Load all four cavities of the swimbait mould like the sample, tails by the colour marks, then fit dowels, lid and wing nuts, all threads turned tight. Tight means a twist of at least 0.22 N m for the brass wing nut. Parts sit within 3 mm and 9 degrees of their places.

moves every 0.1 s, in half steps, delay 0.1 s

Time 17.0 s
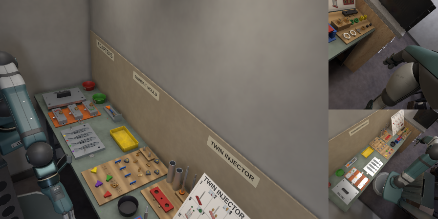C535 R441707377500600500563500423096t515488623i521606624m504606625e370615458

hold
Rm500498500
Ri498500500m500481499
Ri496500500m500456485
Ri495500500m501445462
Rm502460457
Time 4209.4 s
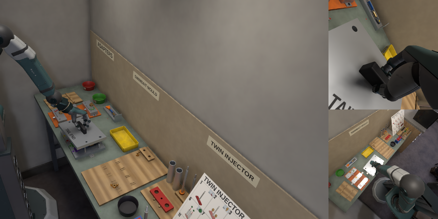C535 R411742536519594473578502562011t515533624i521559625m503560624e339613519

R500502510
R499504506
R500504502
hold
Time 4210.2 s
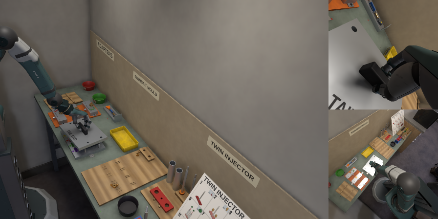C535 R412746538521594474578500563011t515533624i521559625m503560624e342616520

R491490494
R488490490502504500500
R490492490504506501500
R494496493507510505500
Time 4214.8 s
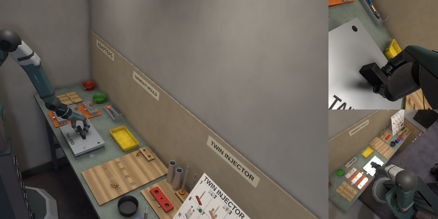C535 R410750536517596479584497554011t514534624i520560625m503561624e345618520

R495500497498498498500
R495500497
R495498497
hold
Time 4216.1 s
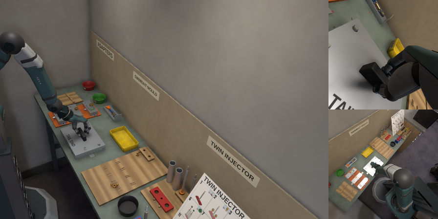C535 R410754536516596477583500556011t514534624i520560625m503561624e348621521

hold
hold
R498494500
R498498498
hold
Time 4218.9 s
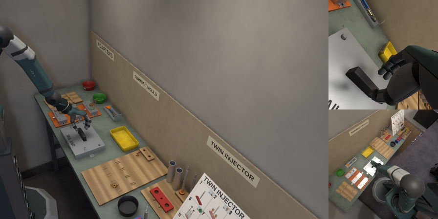C535 R410742535516596477583500556034t515522624i521572626m504572626e339614518

Rt500475501i496526500m501474469
Rt500472498i495527497m502478460
Rt500479496m501490469
Rt500489497m501499482
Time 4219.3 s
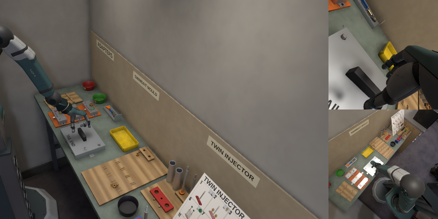C535 R410742535516596477583500556058t515498626i517598626m505545594e339614518

Rm500500492
Rm500500495
R504500501500502502500t500510501i499495501
R530504506509510502500t500516500i499489501m500500499
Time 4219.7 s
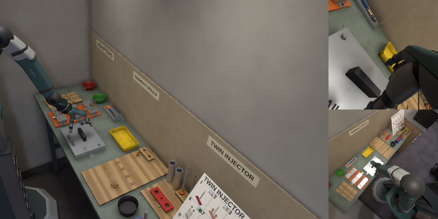C535 R410742535516596477583500556071t515488623i516605624m506544575e339614518

R559510510517522503500t500516497i500486500
R587516514524532505500t500512491i500487494
R604520519530540506500t501513484i500487485
R611520521532542507500t501511486i501488484
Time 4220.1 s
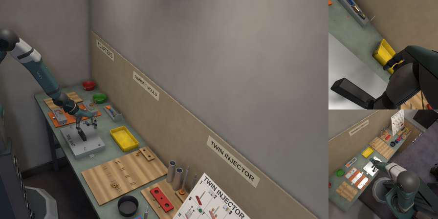C535 R421744537510598485590497543044t515507620i515589623m506544574e345618519

R613520521532542505500t501512491i502490489
R615520520534542505500t501510497i502490496
R612522519534542505500t500505499i500494499
R608522518531540504500t500501500i500495500
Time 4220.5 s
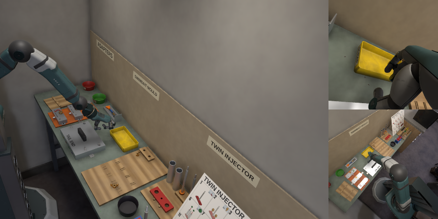C535 R445749543504600506599496513022t517521607i517573608m506544574e358631520

R602520517529538502500i500497500
R583514513525530503500t501500500
R559510510519524502500t500503500
R532506505510512500500t500504499i501495499m500500499
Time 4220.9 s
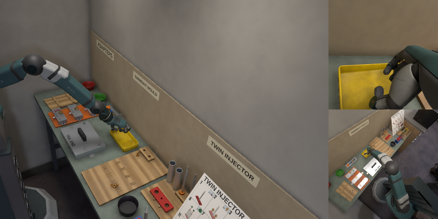C535 R465753547504596526599500485018t517523607i517568608m506544574e368646521

R513502501503504497500t500503500i500499500m501500500
Rt500505498i501495498m500500499
Rt500500501i500502500m500500501
Rt500499501 B500500499
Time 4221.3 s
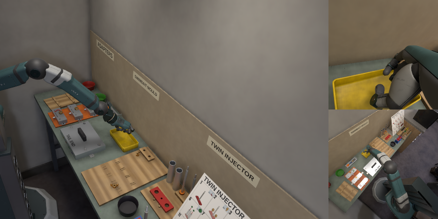C535 R470754548506595530598500480012t517527606i518566607m506544574e370649522

Rt500498501i499503501 B500500489
B500500472
R500500498 B500500453
R500500498 B500500442
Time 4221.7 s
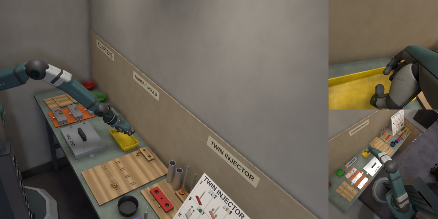C535 R472754539508595530597500475014t517527607i517568607m506544575e372649516

R500500498 B500500441
B500500450
B500500465
R500498502 B500500484
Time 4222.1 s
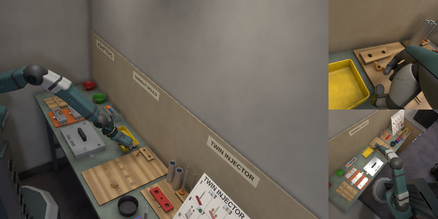C535 R477754513512595528592500461014t517527607i517568607m506544575e374649507

R501498504
hold
hold
hold
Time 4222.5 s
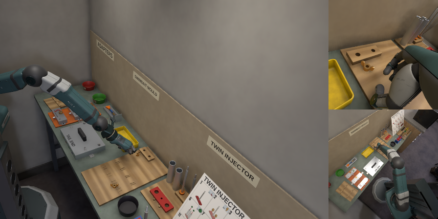C535 R478754508513595528591500459014t517527607i517568607m506544575e374649505

hold
R527500500
R554500503
R562500503
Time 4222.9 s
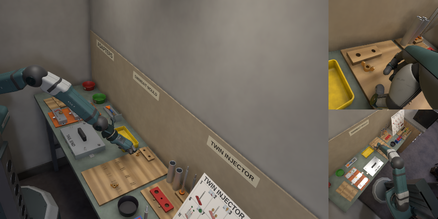C535 R481753509513595528591500459014t517526607i517568607m506544575e377654505

R551500501
R529498500
R510500500
hold
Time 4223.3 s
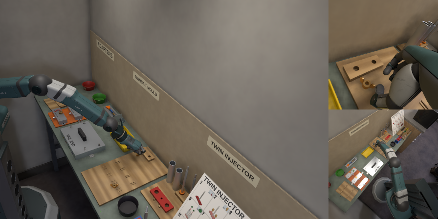C535 R490754509512595528591500459014t517526607i517568607m506544575e379661505

hold
R505520515500498500500
R512540528500496500500
R512550526500496500500
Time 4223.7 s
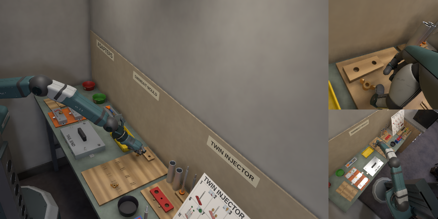C535 R491755510513595528591500459014t517526607i517568607m506544575e379663506

R507542513
R501526506
R498510502
hold
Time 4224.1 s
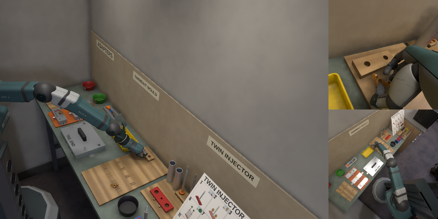C535 R492764514512595529592500461014t517526607i517568607m506544575e381671507

Rt501505500i501495501
hold
Ri500495500
Rt500502500i500494500
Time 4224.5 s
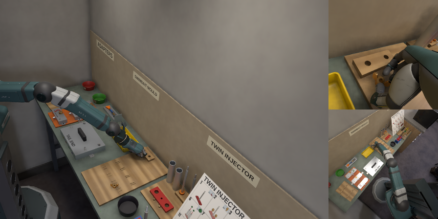C535 R492764514512595529592500461009t518530607i518564608m506544575e381671507

Ri501494500
Rt500502500i501495500
Rt500499499i500499499
Rt500502498i500497498m500500498
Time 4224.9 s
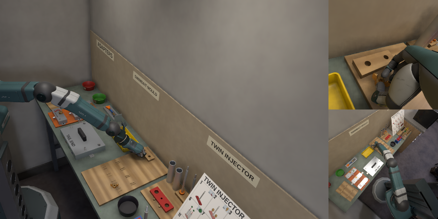C535 R492763514512595529592500461005t518531607i518559609m506544575e381671507

Rt500504497i501496497m500500497
Rm500500497
Rm500500497
Rt500503498i501495497m500500497
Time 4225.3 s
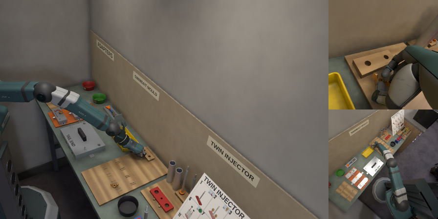C535 R492764514512595529592500461005t518532606i518560608m506544572e381671507

Rm500500497
hold
Rm500500497
R500498500
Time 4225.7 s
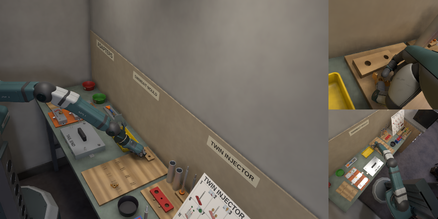C535 R492764514512595529592500461004t518532606i519560608m506544568e381671507

R500490500m500500497
R496480501
R475474499m500500497
R448474497
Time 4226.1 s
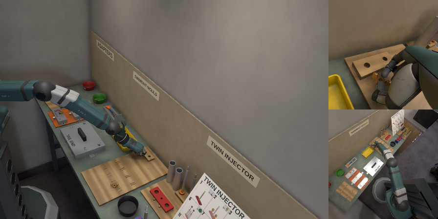C535 R491761514512595529592500461004t518532606i519560608m506544565e381669507

R417476495
R397482495m500501499
R384484494
R380486495
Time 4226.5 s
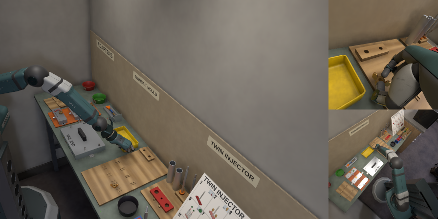C535 R473757513513595528592499461005t518532606i519560608m506544563e375650507

R380486495500500500500
R380486495
R380486493500502502500
R380486493
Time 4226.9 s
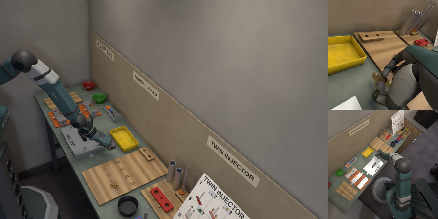C535 R448753512514595528592498460005t518532606i519560608m506545562e365634507

R380486495
R383486496500502502500
R387488496
R395488496
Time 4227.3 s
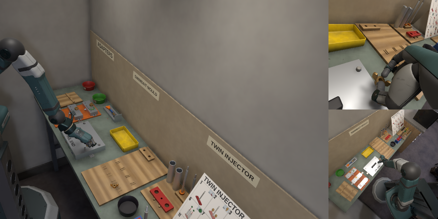C535 R423750510514595528591499459005t518532606i519560608m506545562e354622506

R416490498
R440494496500500502500
R469498498
R490500500500500500500
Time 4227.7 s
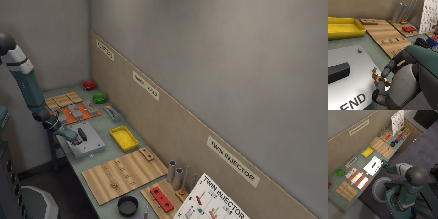C535 R407748510514595527591499458005t518532606i519560608m506545562e347616506

R500500500500500500500
hold
hold
B500500508
B500500523
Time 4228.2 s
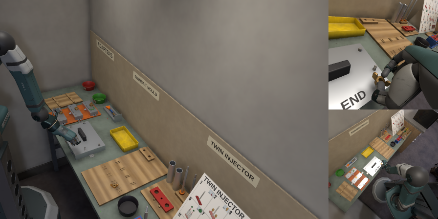C535 R406748510514595527591499458005t518532606i519560608m506545562e346615506

R500500502 B500500540
B500500554
B500500564
B500500571
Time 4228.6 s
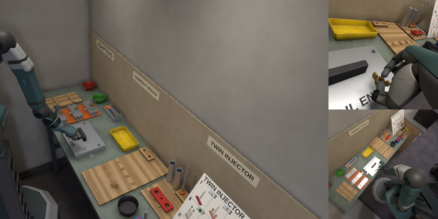C535 R404749521511595529595499467005t518532606i519560608m506545562e345615510

R500498502 B500500572
B500500570
B500500563
B500500553
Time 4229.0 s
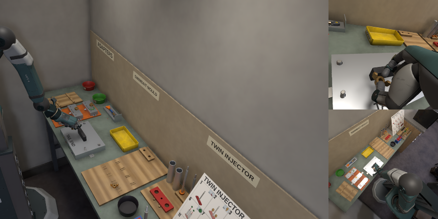C535 R396748542505595530599499488005t518532606i519560608m506545562e340615519

R500500498 B500500539
B500500524
hold
R500500500
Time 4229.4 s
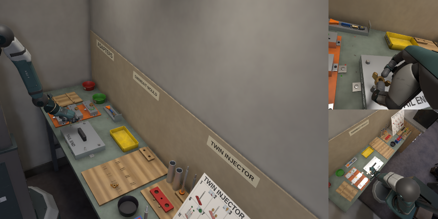C535 R390748553501595531600499500005t518532606i519560608m506545562e337615524

hold
hold
hold
R500514500498498498500
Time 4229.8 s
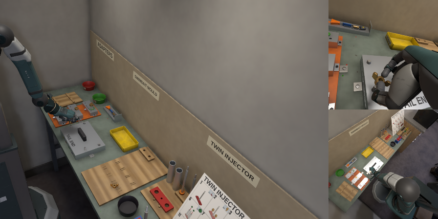C535 R390748553501595531600499500005t518532606i519560608m506545562e337615524

R500524502496494499500
R500520502
hold
hold
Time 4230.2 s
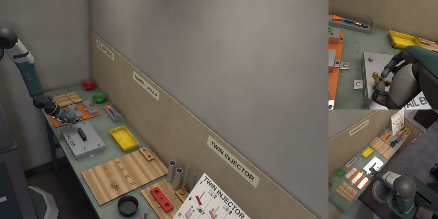C535 R390752553501596529600499503005t518532606i519560608m506545562e340618525

hold
hold
hold
R500500500
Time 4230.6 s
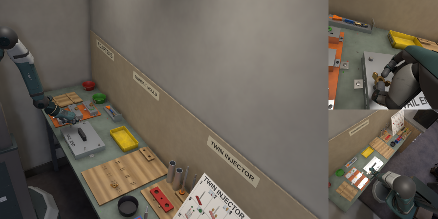C535 R390752553501596529600499503005t518532606i519560608m506545562e340618525

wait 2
R500502500
R500504500
R500508500
R500510500
